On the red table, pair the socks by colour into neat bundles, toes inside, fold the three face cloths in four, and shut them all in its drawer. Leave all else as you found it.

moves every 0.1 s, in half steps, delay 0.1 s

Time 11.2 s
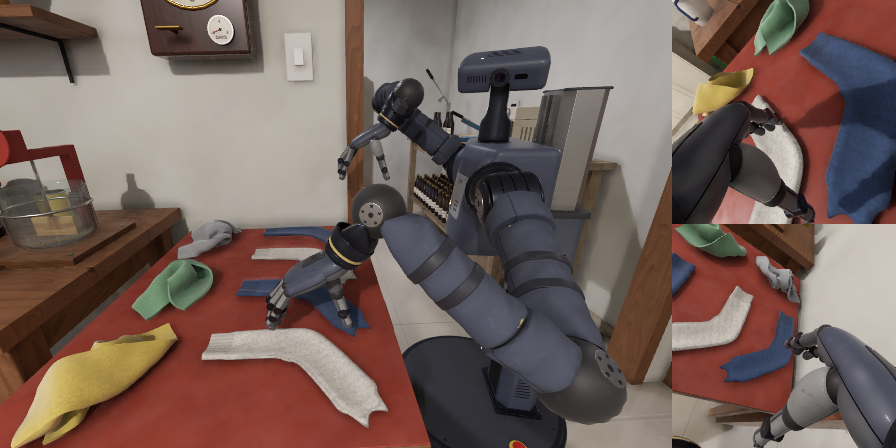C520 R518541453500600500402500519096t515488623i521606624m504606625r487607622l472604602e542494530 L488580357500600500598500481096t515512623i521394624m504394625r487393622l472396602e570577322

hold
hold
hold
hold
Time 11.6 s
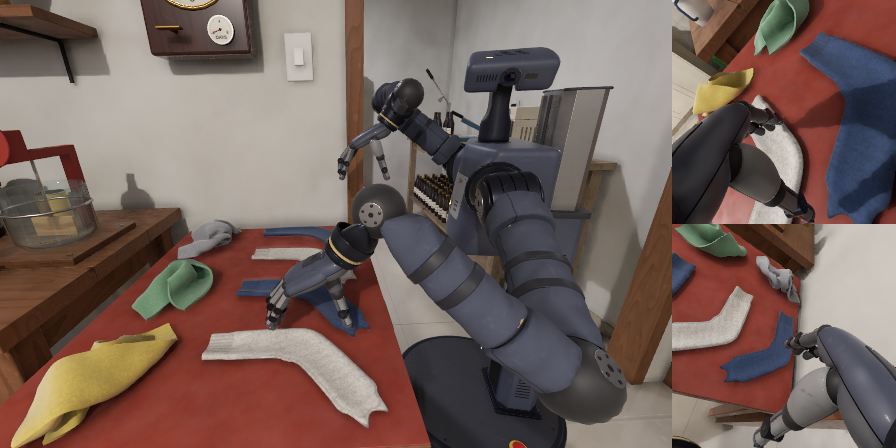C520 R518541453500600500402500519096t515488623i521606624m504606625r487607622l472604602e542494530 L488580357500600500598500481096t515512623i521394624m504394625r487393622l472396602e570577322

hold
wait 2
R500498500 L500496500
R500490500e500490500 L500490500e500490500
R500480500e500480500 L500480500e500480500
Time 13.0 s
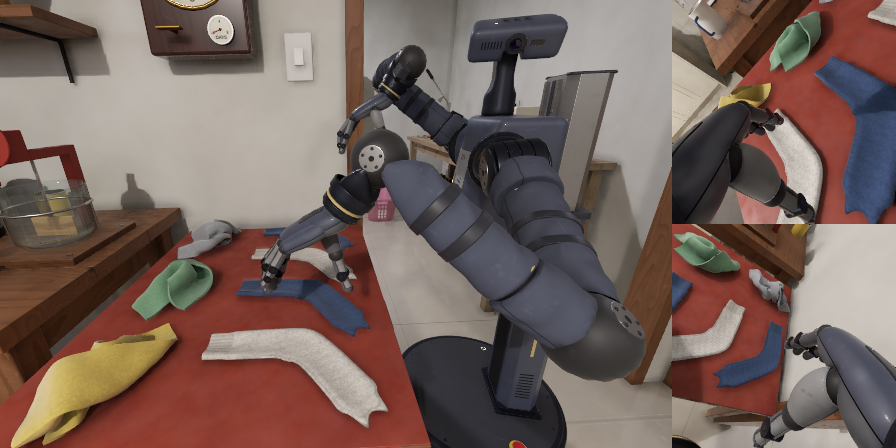C520 R518521453500600500402500519096t515488623i521606624m504606625r487607622l472604602e542475529 L488561357500600500598500481096t515512623i521394624m504394625r487393622l472396602e569559322

R500456500e500458500 L501456502e500458500
R501458502e500458500 L502458499e502458499
R501458502e500458500 L502458499e502458499
R500460500e500458500 L500460500e500460500
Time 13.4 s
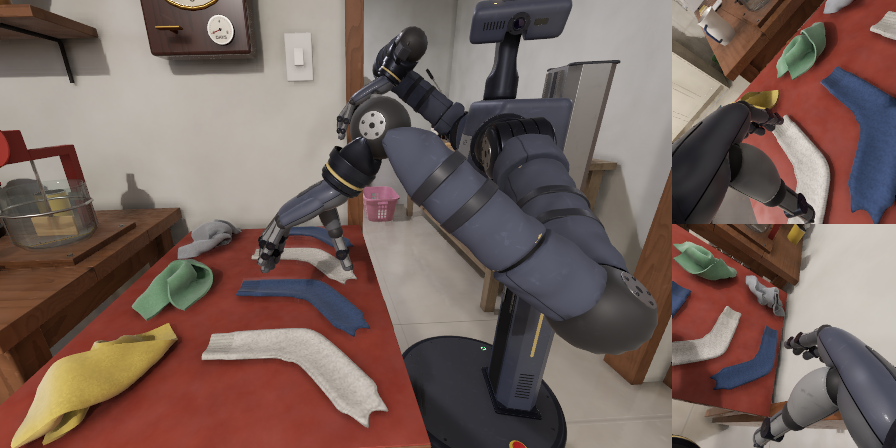C520 R518512453500600500402500519096t515488623i521606624m504606625r487607622l472604602e542466530 L488552357500600500598500481096t515512623i521394624m504394625r487393622l472396602e569550322

R500460500e500460500 L500460500e500460500
R500462500e500460500 L500462500e500462500
R500458500e500460500 L501458502e500460500
R500460500e500460500 L501458502e500460500
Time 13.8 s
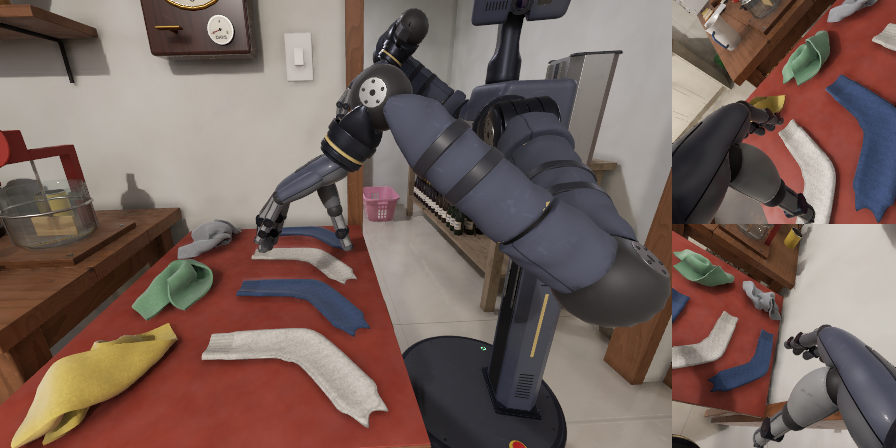C520 R518504453500600500402500519096t515488623i521606624m504606625r487607622l472604602e543458529 L488543357500600500598500481096t515512623i521394624m504394625r487393622l472396602e569541322

R500462500e498460501 L500462500e500462500
R501462502e498460501 L500462500e501462502
R500456500e500456500 L500456500e500456500
R500456500e500456500 L500456500e500456500
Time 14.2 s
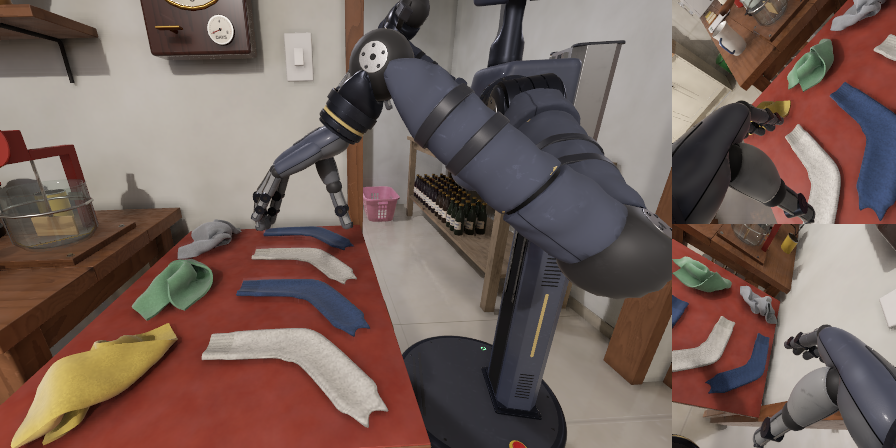C520 R518495453500600500402500519096t515488623i521606624m504606625r487607622l472604602e542449530 L488534357500600500598500481096t515512623i521394624m504394625r487393622l472396602e569532322

R502456499e500458500 L500458500e500456500
R502460501e500460500 L500460500e500458500
R500460500e500460500 L500458500e500458500
R500458500e500458500 L500458500e500460500
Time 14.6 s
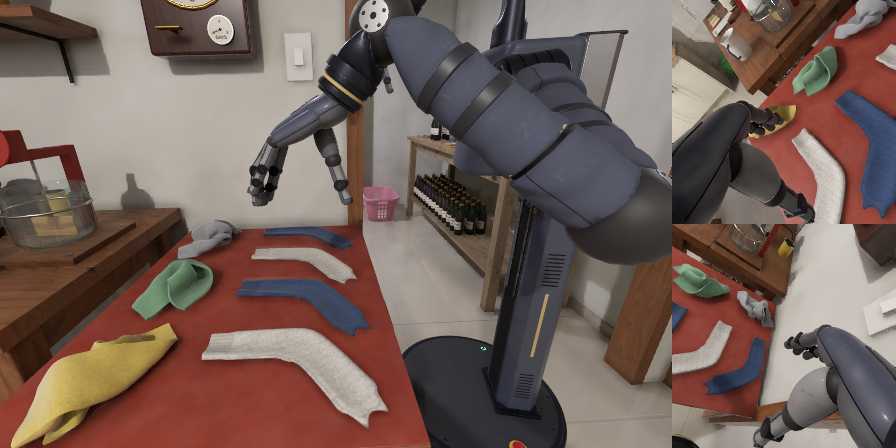C520 R518486453500600500402500519096t515488623i521606624m504606625r487607622l472604602e542440529 L488525357500600500598500481096t515512623i521394624m504394625r487393622l472396602e569523322

R500460500e500458500 L501460502e501460502
R501466502e498460501 L501466502e503464503
R501476502e496468501 L500476500e505472503
R500486500e498482501 L500486500e502484501
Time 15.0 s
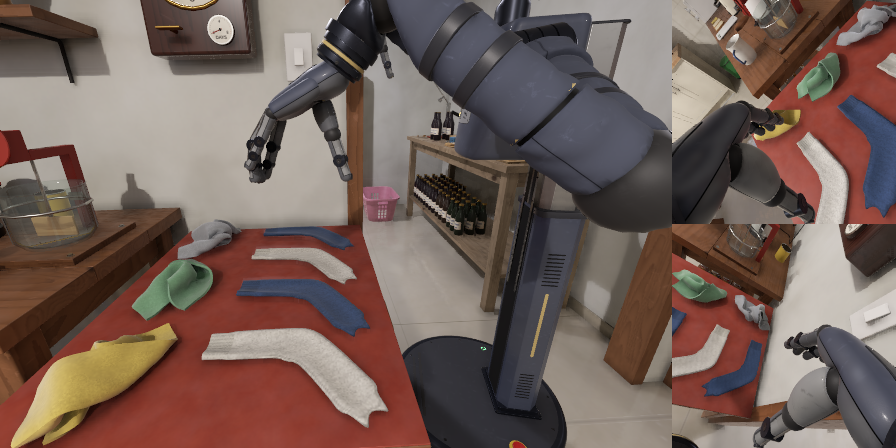C520 R518479453500600500402500519096t515488623i521606624m504606625r487607622l472604602e542432530 L488518357500600500598500481096t515512623i521394624m504394625r487393622l472396602e570516322

hold
hold
hold
hold
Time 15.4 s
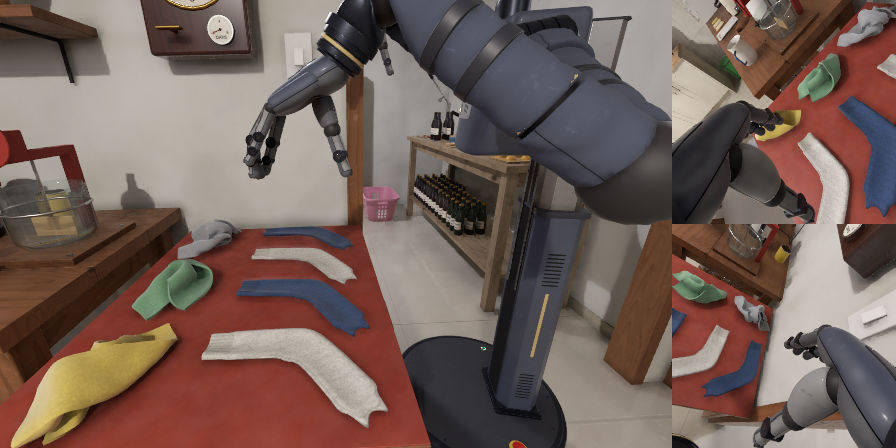C520 R518479453500600500402500519096t515488623i521606624m504606625r487607622l472604602e542431529 L488518357500600500598500481096t515512623i521394624m504394625r487393622l472396602e570515322

hold
B496500500
L500498500 B486500500
B472500500
B459500500
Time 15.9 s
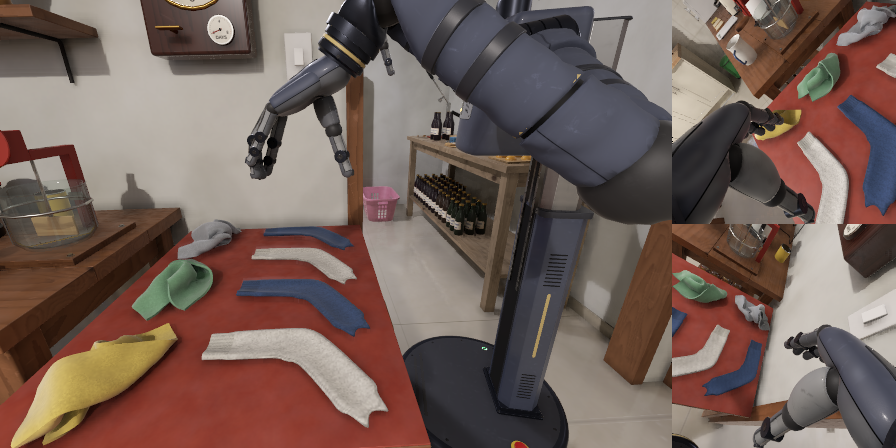C520 R520479452501600500402501519096t515488623i521606624m504606625r487607622l472604602e548431528 L491518357501600500598499481096t515512623i521394624m504394625r487393622l472396602e575515321

B449500501
B442500501
B437500501
B436500500
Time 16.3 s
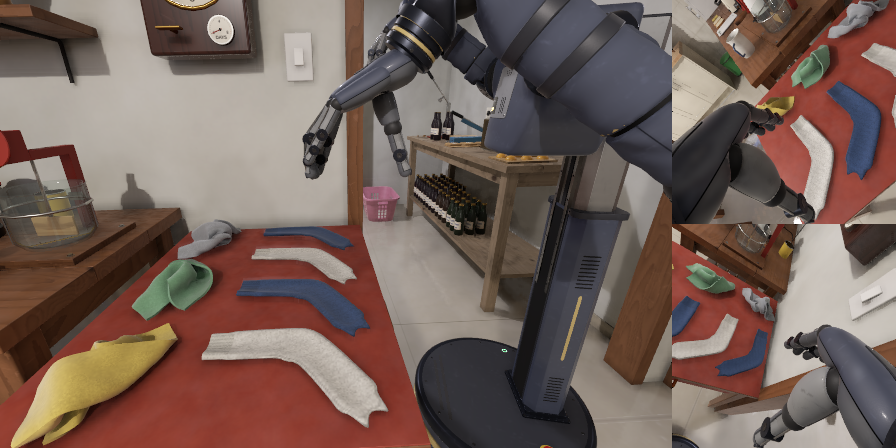C520 R544478448500600500402500519096t515488623i521606624m504606625r487607622l472604602e571431524 L514517352500600500598500482096t515512623i521394624m504394625r487393622l472396602e599515317

B437500500
B441500501
B448500501
B458500501
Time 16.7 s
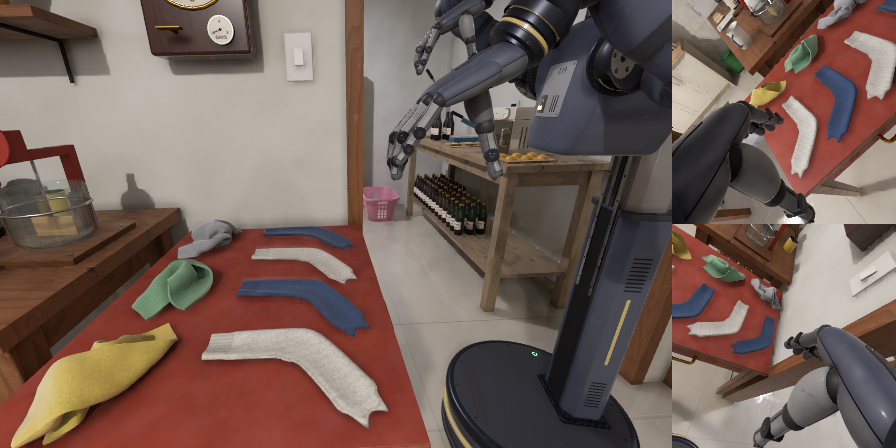C520 R570478443500600500402500518096t515488623i521606624m504606625r487607622l472604602e595431519 L540517347500600500598500482096t515512623i521394624m504394625r487393622l472396602e624515312

B469500500
R490502503 B482500500
hold
hold
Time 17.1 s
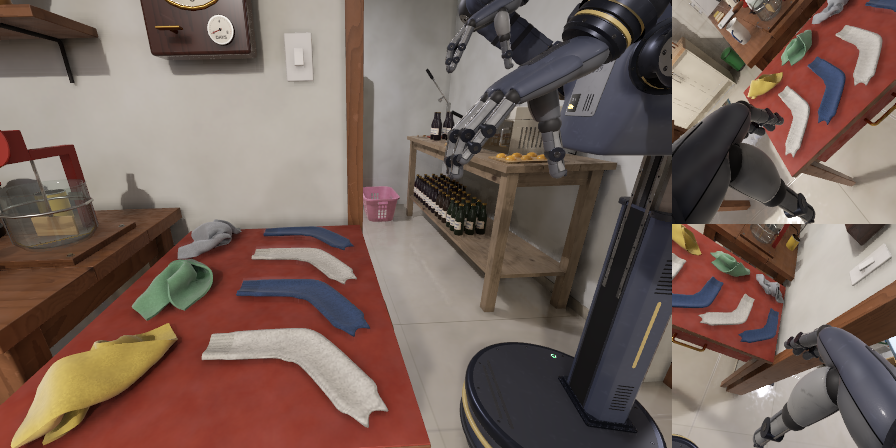C520 R581478441500600500402500518096t515488623i521606624m504606625r487607622l472604602e604431517 L552517345500600500598500482096t515512623i521394624m504394625r487393622l472396602e633515310

hold
hold
hold
E499500
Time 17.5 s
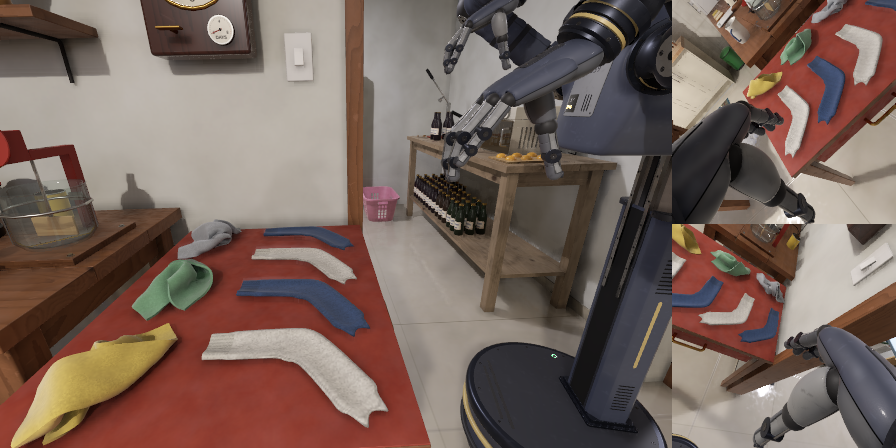C520 R580478441500600500402500518096t515488623i521606624m504606625r487607622l472604602e604431518 L550518345500600500598500482096t515512623i521394624m504394625r487393622l472396602e632515310

E487503
E462509
E430516
E397524
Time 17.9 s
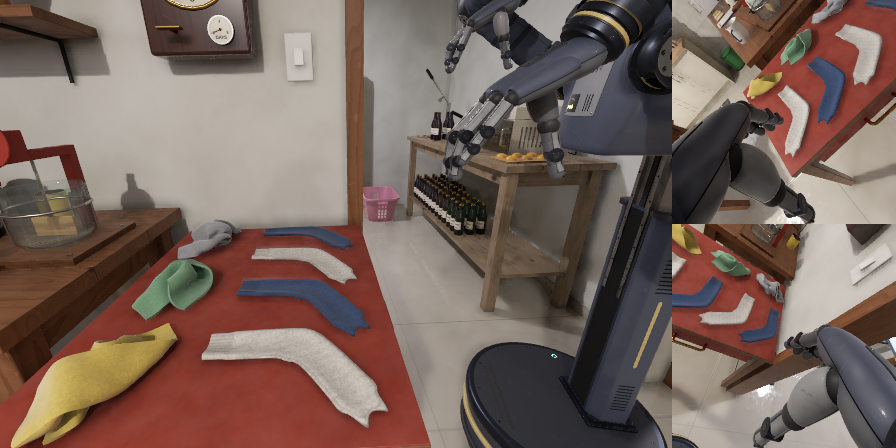C520 R580478441500600500402500518096t515488623i521606624m504606625r487607622l472604602e604431518 L551518345500600500598500482096t515512623i521394624m504394625r487393622l472396602e632515310

E371530
E354534
E347536
E351535
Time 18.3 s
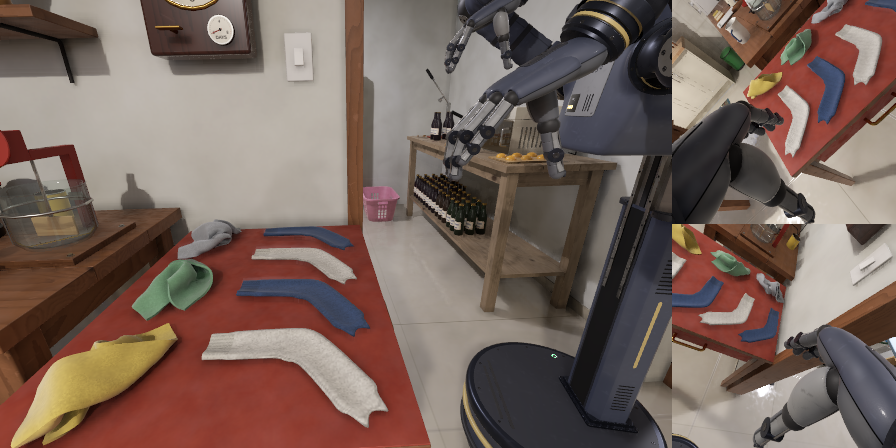C520 R580478441500600500402500518096t515488623i521606624m504606625r487607622l472604602e604431518 L551518345500600500598500482096t515512623i521394624m504394625r487393622l472396602e632515310

E367531
E392525
E426517
hold
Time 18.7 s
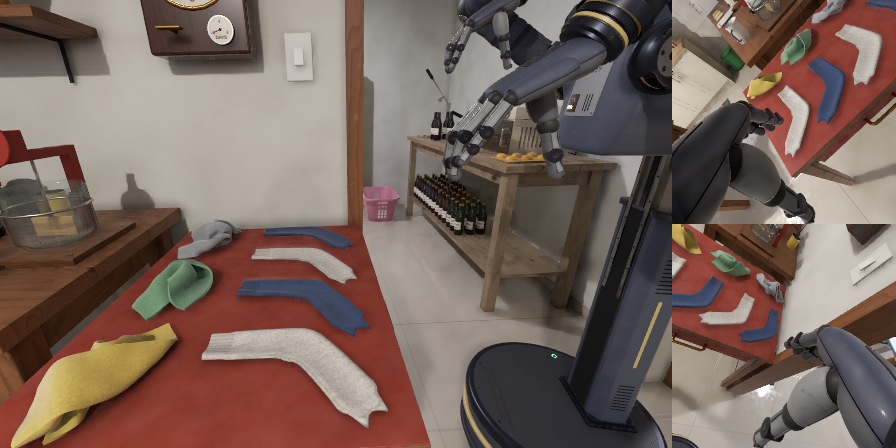C520 R580478441500600500402500518096t515488623i521606624m504606625r487607622l472604602e604431518 L551518345500600500598500482096t515512623i521394624m504394625r487393622l472396602e632515310

hold
hold
hold
hold
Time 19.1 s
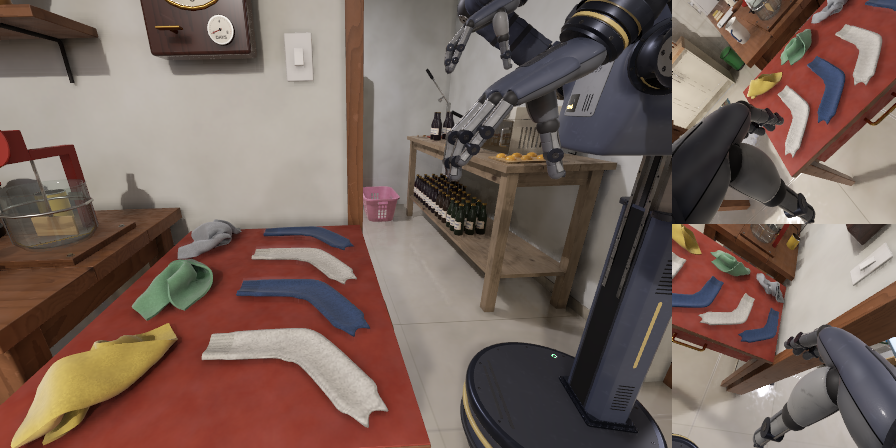C520 R580478441500600500402500518096t515488623i521606624m504606625r487607622l472604602e604431518 L551518345500600500598500482096t515512623i521394624m504394625r487393622l472396602e632515310

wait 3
R502502498498500498500
R504506492492498496500
R507512484486498491500
R509516478481498485500
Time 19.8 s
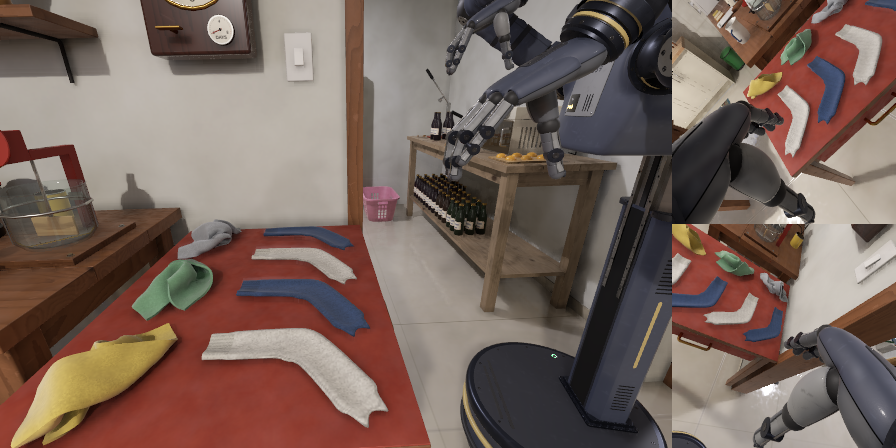C520 R581480439504600495402504517096t515488623i521606624m504606625r487607622l472604602e603433518 L551518345500600500598500482096t515512623i521394624m504394625r487393622l472396602e632515310

R513516472475496481500
R517516467469496477500e483534519
R521516461463498473500e483540521
R526512455457500468500e479550523
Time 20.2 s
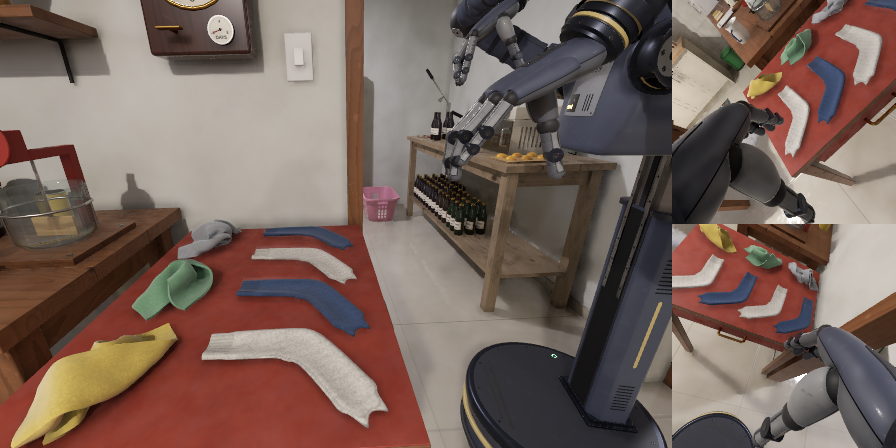C520 R585483431520594473404524512096t515488623i521606624m504606625r487607622l472604602e599440522 L551518345500600500598500482096t515512623i521394624m504394625r487393622l472396602e632515310

R530506451451500464500e477560525
R530494451445502460500e479566529
R528484453442504454500e481576531
R526470455438508448500e485580531
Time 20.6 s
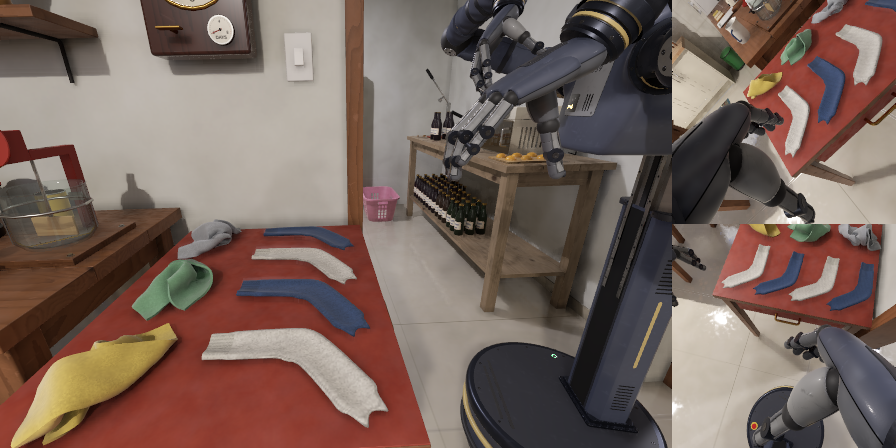C520 R592481419543568441415553498096t515488623i521606624m504606625r487607622l472604602e594454527 L551518345500600500598500482096t515512623i521394624m504394625r487393622l472396602e632515311

R517456461434510443500e489588532
R507442472432514439500
R499432484430516433500
R492426496431518421500
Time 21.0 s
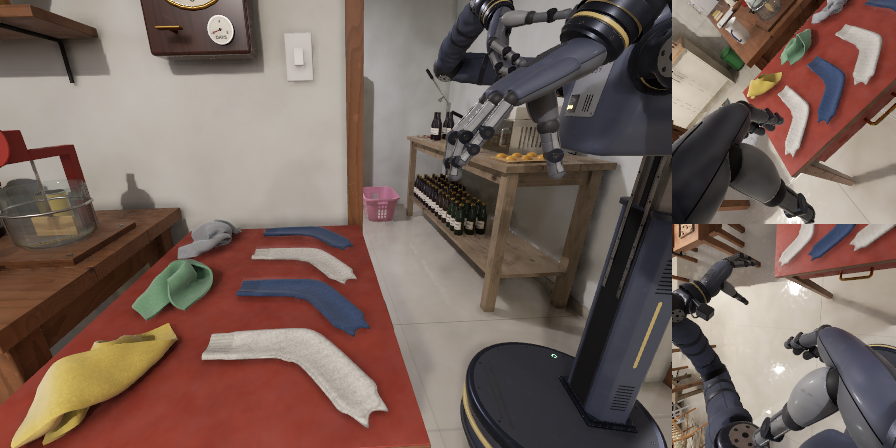C520 R594467411553509416443577472096t515488623i521606624m504606625r487607622l472604602e593473533 L551518345500600500598500482096t515512623i521394624m504394625r487393622l472396602e632515310

R494426508433514407500e509608520
R497426518438508392500
R497430528443498378500
R489438540447490368500
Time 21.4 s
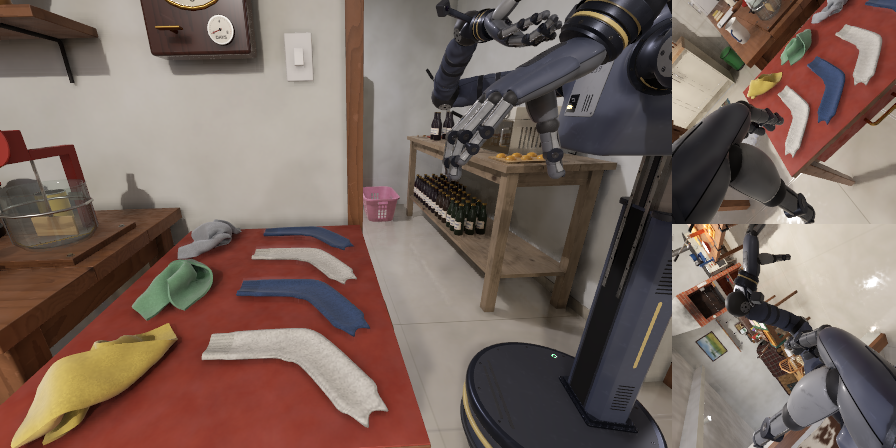C520 R592449415525439425503578437096t515488623i521606624m504606625r487607622l472604602e595496536 L551517345500600500598500482096t515512623i521394624m504394625r487393622l472396602e632515310

R468450553447484362500
R441466568447482362500
R411486585443486366500
R386512602441496372500
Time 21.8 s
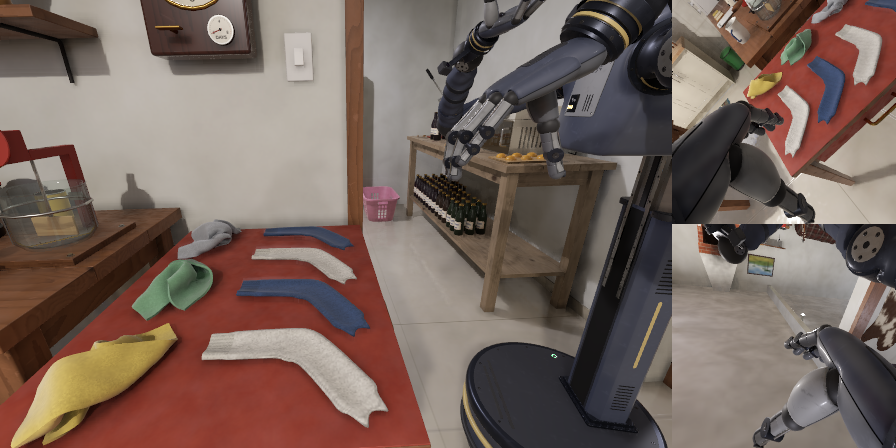C520 R577440430455423455561511421096t515488623i521606624m504606625r487607622l472604602e603518535 L551518345500600500598500482096t515512623i521394624m504394625r487393622l472396602e632515310

R374546613441504376500
R378582617442508380500
R394616614444508384500
R416642607446510388500e584574491
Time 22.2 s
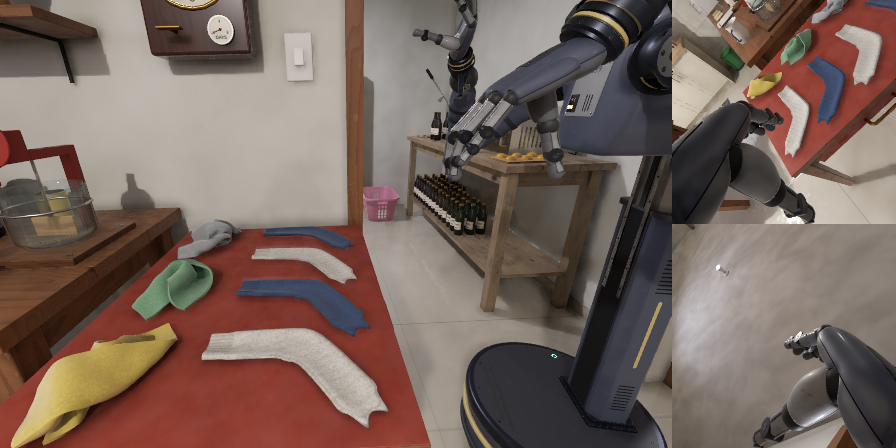C520 R553454453408467479538440429096t515488623i521606624m504606625r487607622l472604602e615533535 L551518345500600500598500482096t515512623i521394624m504394625r487393622l472396602e632515310

R440660596448510392500e586568489
R469672583452510396500e586558491
R495676574456512402500e586546493
R517672569463516409500e584536495
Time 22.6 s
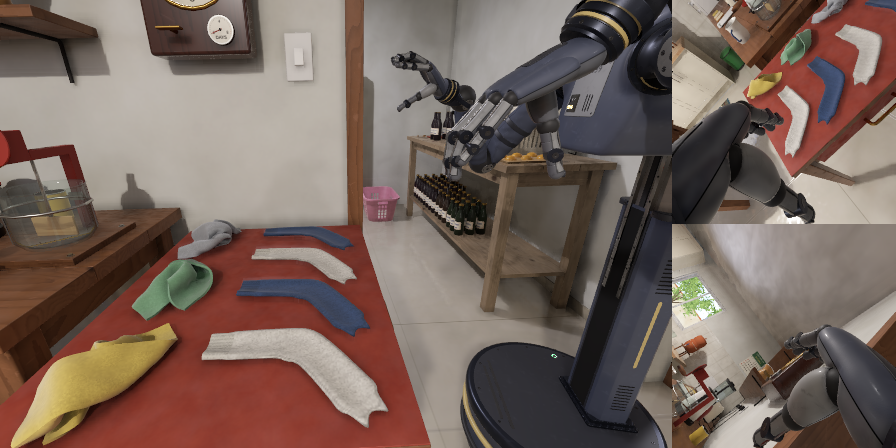C520 R543496474411542484466414462096t515488623i521606624m504606625r487607622l472604602e637548534 L551518345500600500598500482096t515512623i521394624m504394625r487393622l472396602e632515310

R533662567473520415500e578526499
R543650570483522423500e570518505
R549636572493522432500e562510508
R555620572500522440500e554506510
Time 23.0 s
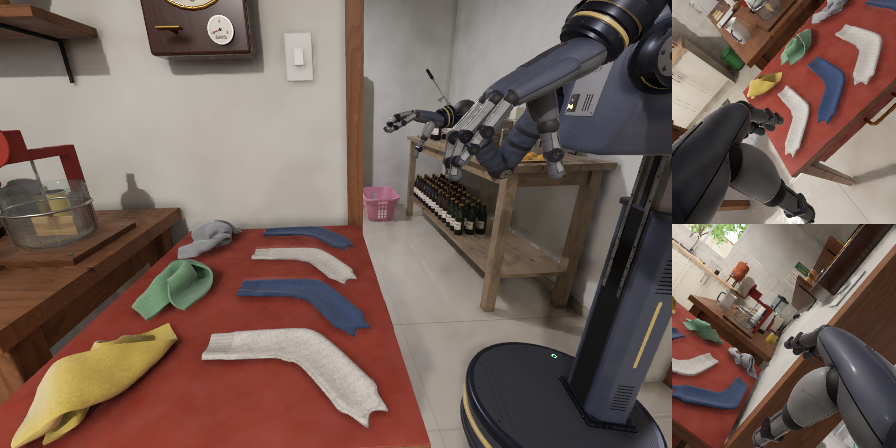C520 R553530489445582486420443483096t515488623i521606624m504606625r487607622l472604602e653553535 L551518345500600500598500482096t515512623i521394624m504394625r487393622l472396602e632515311

R559604570506520446500e548500512
R560590564508518452500e542498512
R560574558508516456500e536496511
R556562552507514462500e530494511
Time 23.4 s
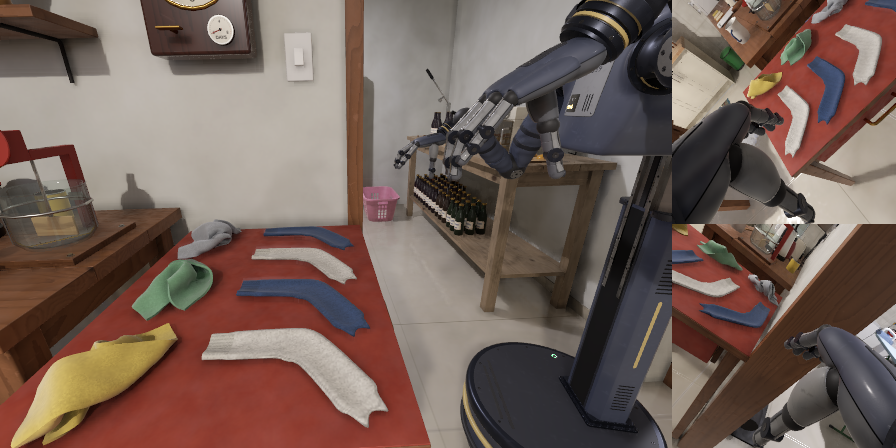C520 R567551503476597494403476493096t515488623i521606624m504606625r487607622l472604602e664552537 L551518345500600500598500482096t515512623i521394624m504394625r487393622l472396602e632515310

R550548544507510468500e526494509
R545538534507508472500e520496507
R537528527507508478500e516496507
R527520521505506484500e512498504
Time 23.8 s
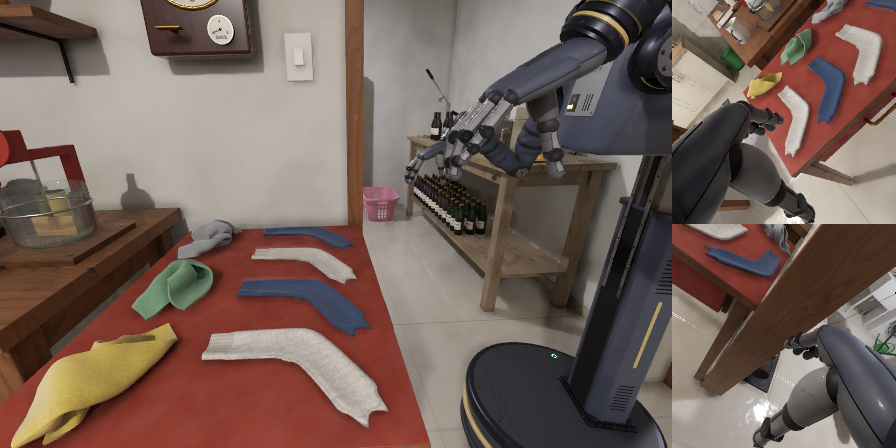C520 R578560511496600499400496500096t515488623i521606624m504606625r487607622l472604602e669551538 L551517345500600500598500482096t515512623i521394624m504394625r487393622l472396602e632515311

R516512513
R506504504500500496500
R502500500
hold
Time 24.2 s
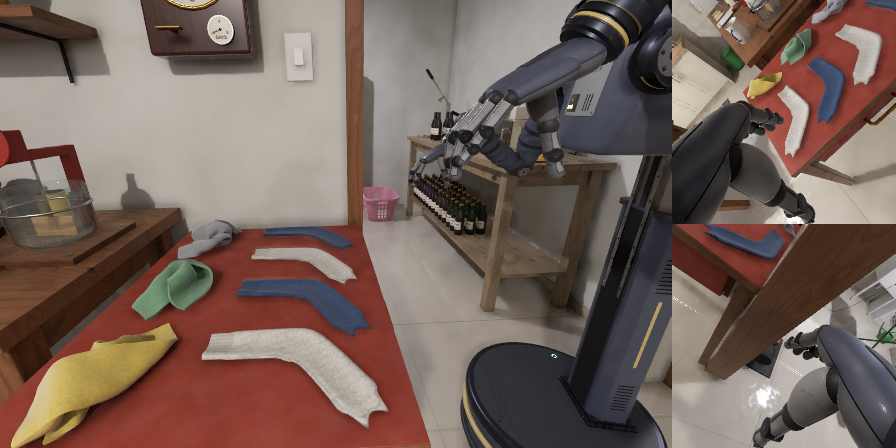C520 R580561513500600500400500501096t515488623i521606624m504606625r487607622l472604602e670551539 L551518345500600500598500482096t515512623i521394624m504394625r487393622l472396602e632515311

hold
B500500501
R500500500 B500500505
B500500513
B500500522
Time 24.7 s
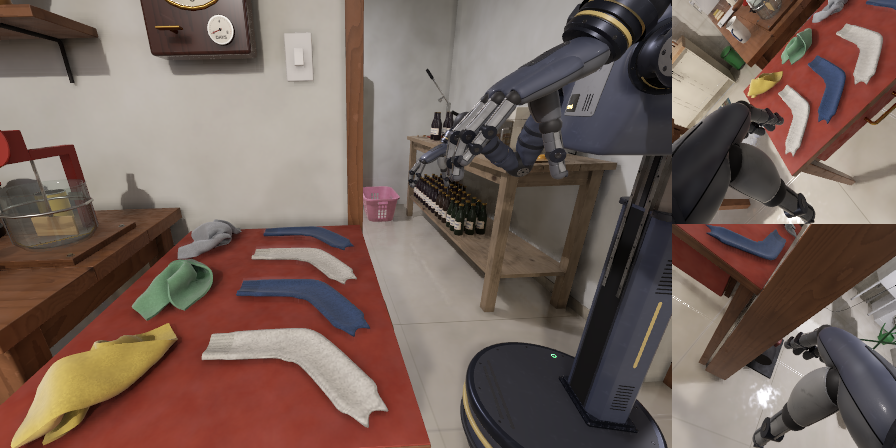C520 R579561511500600500400500499096t515488623i521606624m504606625r487607622l472604602e668551539 L552517344500600500599500483096t515512623i521394624m504394625r487393622l472396602e634515310

B500500530
R500500498 L502500498 B500500537
L502500498 B500500544
B500500551
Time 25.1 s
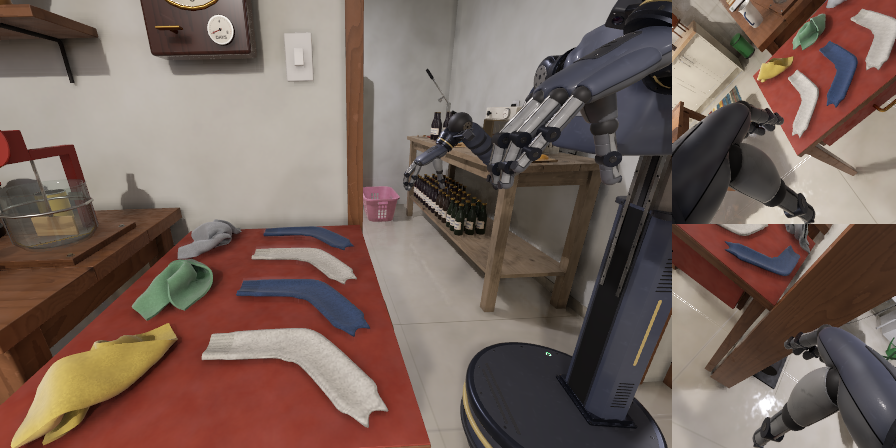C520 R572562501500600500401500489096t515488623i521606624m504606625r487607622l472604602e657551538 L563518331500600500600500494096t515512623i521394624m504394625r487393622l472396602e648515307

B500500557
R498498498 L500500498 B500500563
B500500569
L502500499 B500500574
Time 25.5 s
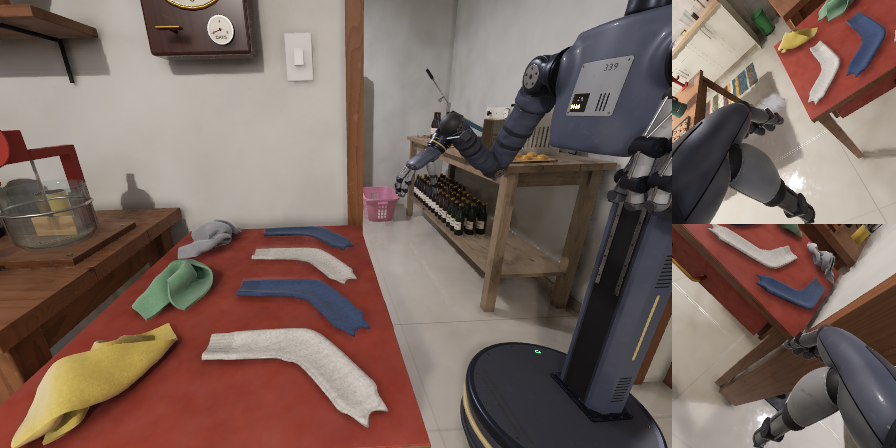C520 R561561481500600500404500471096t515488623i521606624m504606625r487607622l472604602e639551533 L584518313500600500599500512096t515512623i521394624m504394625r487393622l472396602e672515304

B500500577
B500500580
B500500582
B500500584
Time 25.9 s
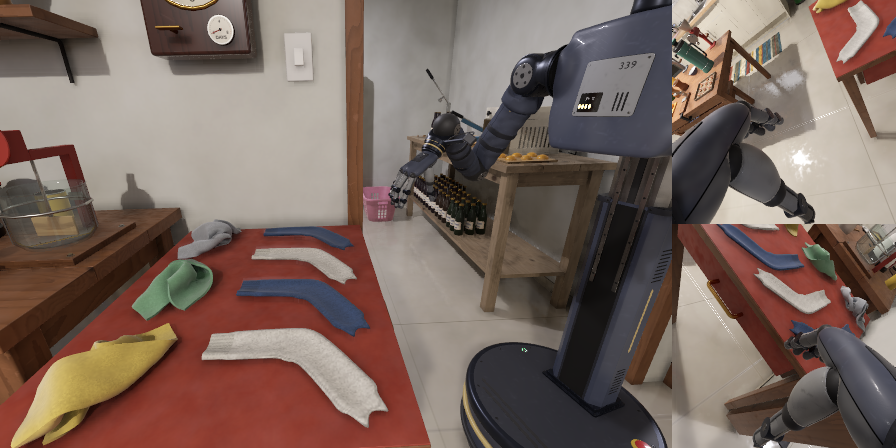C520 R554561454500600500414500449096t515488623i521606624m504606625r487607622l472604602e617551522 L616518295500600500594500535096t515512623i521394624m504394625r487393622l472396602e703515308

B500500585
B500500586
B500500585
B500500583
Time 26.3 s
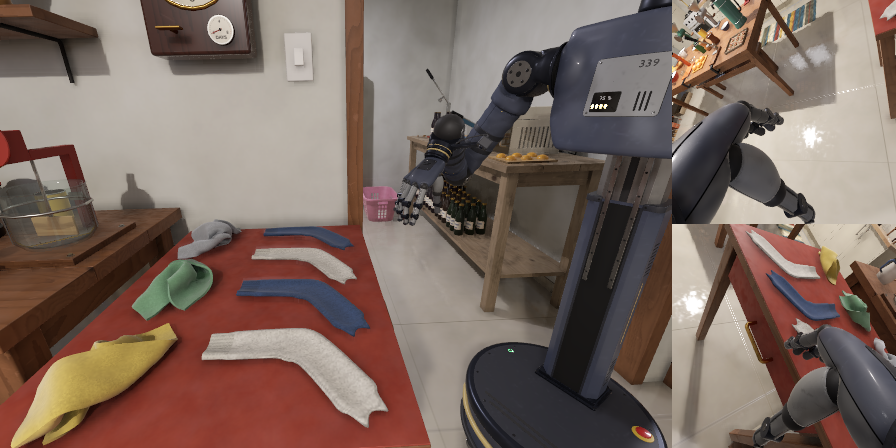C520 R554561423500600500429500429096t515488623i521606624m504606625r487607622l472604602e598551506 L653518285500600500582500557096t515512623i521394624m504394625r487393622l472396602e735515320

B500500580
B500500577
B500500573
B500500569
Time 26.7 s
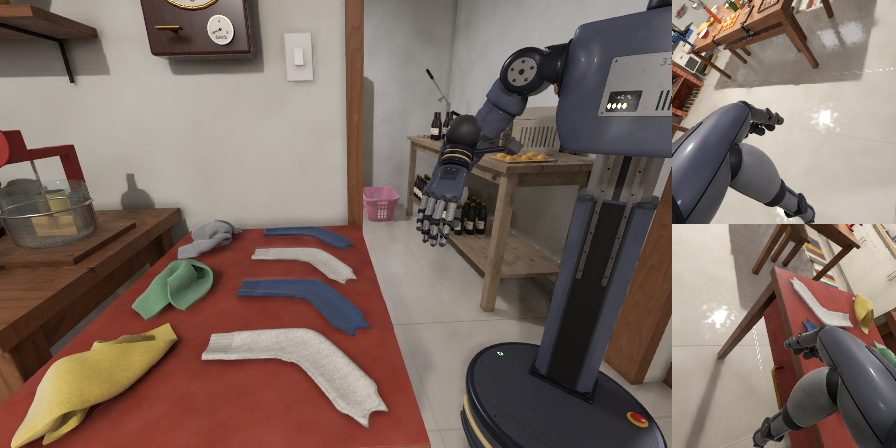C520 R560561396500600500447500415096t515488623i521606624m504606625r487607622l472604602e584551487 L688518285500600500567500574096t515512623i521394624m504394625r487393622l472396602e760516337

B500500564
B500500558
L498500501 B500500551
B500500544
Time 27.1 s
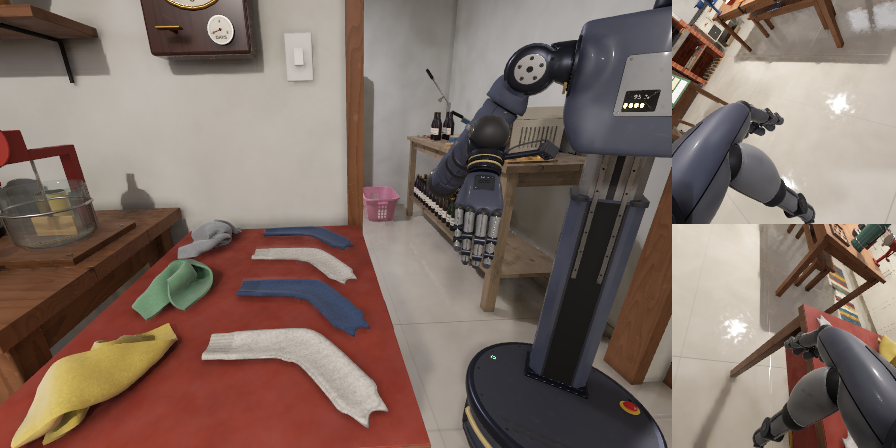C520 R569561377500600500463500407096t515488623i521606624m504606625r487607622l472604602e577551470 L714518290500600500553500585096t515512623i521394624m504394625r487393622l472396602e776516354

B500500537
R499500503 B500500530
L498498499 B500500522
B500500513
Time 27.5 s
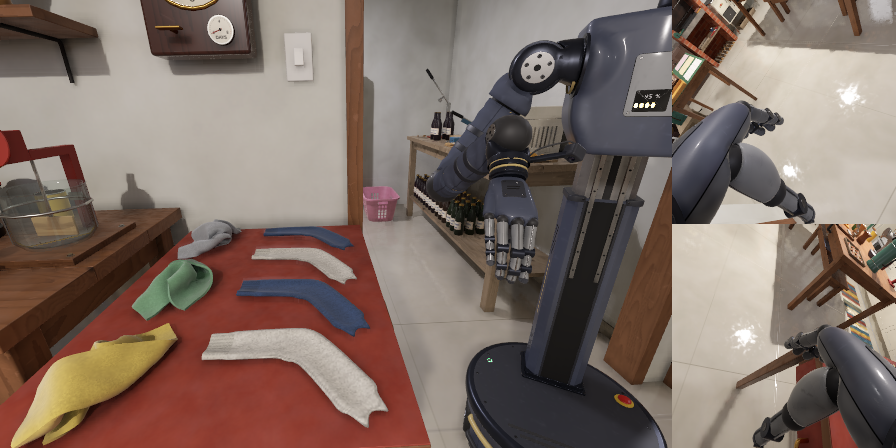C520 R575561368500600500472500404096t515488623i521606624m504606625r487607622l472604602e574551462 L728518294500600500545500590096t515512623i521394624m504394625r487393622l472396602e783515363

R498500500 L496500499
B503500496
B507500487
B512500477
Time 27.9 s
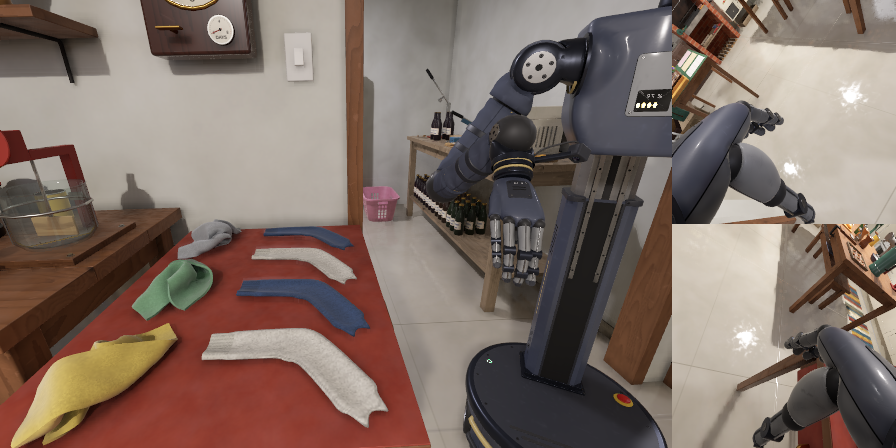C520 R574561368500600500471500404096t515488623i521606624m504606625r487607622l472604602e573551461 L726517293500600500545500589096t515512623i521394624m504394625r487393622l472396602e782515361

R498502499 B518500468
B523499459
L495500497 B527499451
R498502501 B531498444
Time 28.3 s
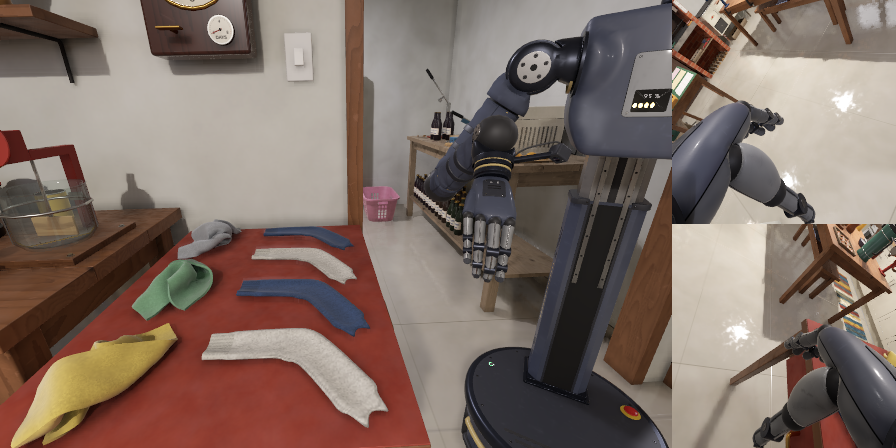C520 R562561372500600500461500408096t515488623i521606624m504606625r487607622l472604602e572551465 L705518280500600500555500584096t515512623i521394624m504394625r487393622l472396602e768515341

B536498438
R498502501500502500500 L497500499 B539498432
B542497428
R498500501 B544497422
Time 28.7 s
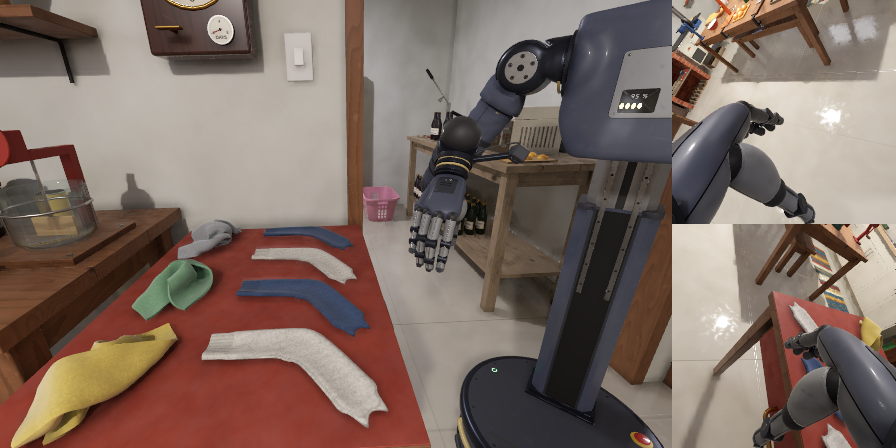C520 R543561381500600500443500418096t515488623i521606624m504606625r487607622l472604602e572551470 L664518262500600500570500571096t515512623i521394624m504394625r487393622l472396602e739515310

B546497420
B547496419
B547496416
B547496417
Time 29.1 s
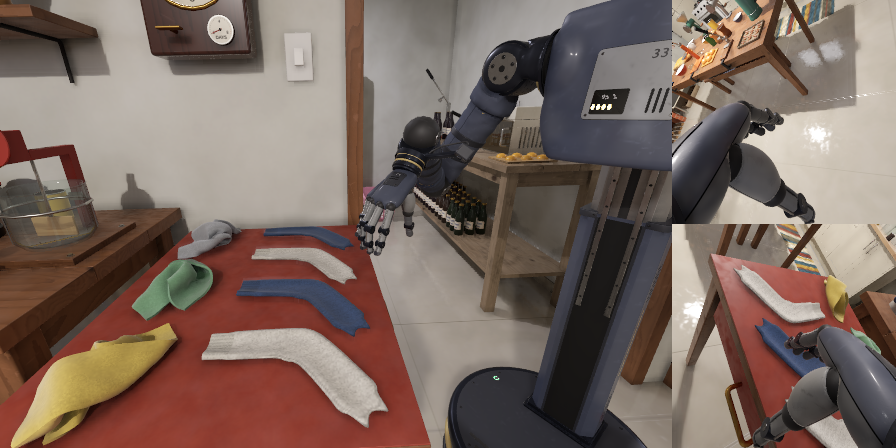C520 R523561398500600500424500435096t515488623i521606624m504606625r487607622l472604602e572551477 L611518253500600500586500552096t515512623i521394624m504394625r487393622l472396602e696515281

B547496420
B546497422
B544497425
B541497428
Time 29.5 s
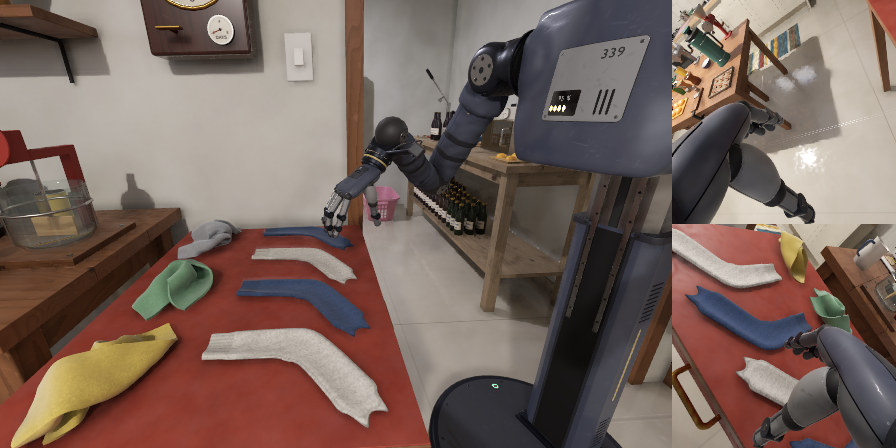C520 R507561418500600500411500454096t515488623i521606624m504606625r487607622l472604602e573551483 L559518256500600500595500531096t515512623i521394624m504394625r487393622l472396602e648515264

B538497432
B535497440
R502500501 B531498447
B526498455
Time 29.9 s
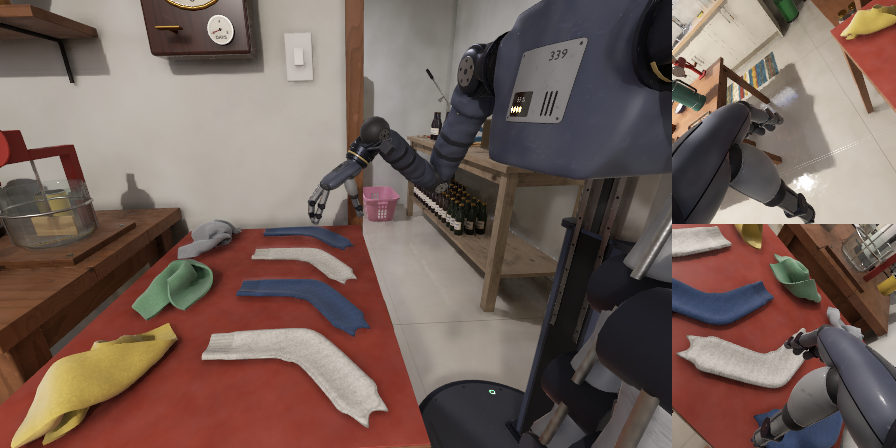C520 R499561434500600500405500470096t515488623i521606624m504606625r487607622l472604602e576551487 L523518266500600500599500514096t515512623i521394624m504394625r487393622l472396602e617515259

B522499463
R503498499 L506498500 B517499471
B512499479
B507499487
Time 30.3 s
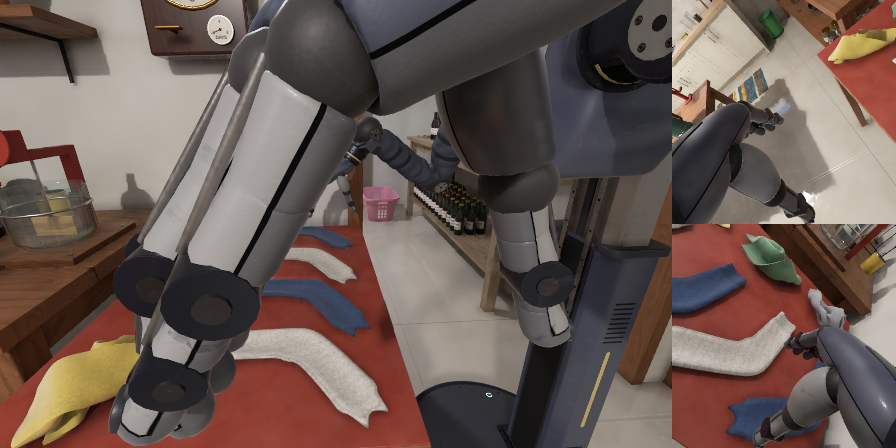C520 R495562445500600500402500480096t515488623i521606624m504606625r487607622l472604602e577551490 L501518276500600500600500503096t515512623i521394624m504394625r487393622l472396602e589515259

R502498499500498500500 L505500497
hold
hold
R500500500
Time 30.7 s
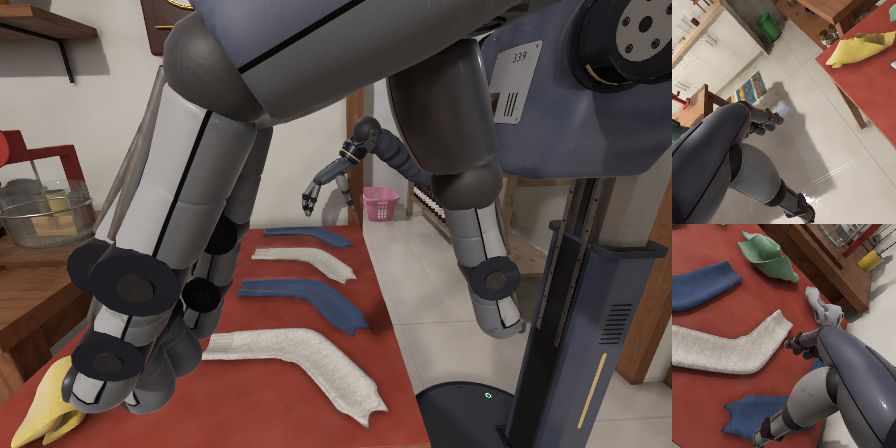C520 R495561445500600500402500480096t515488623i521606624m504606625r487607622l472604602e577551490 L501518276500600500600500502096t515512623i521394624m504394625r487393622l472396602e588515259

L498500501
hold
hold
hold
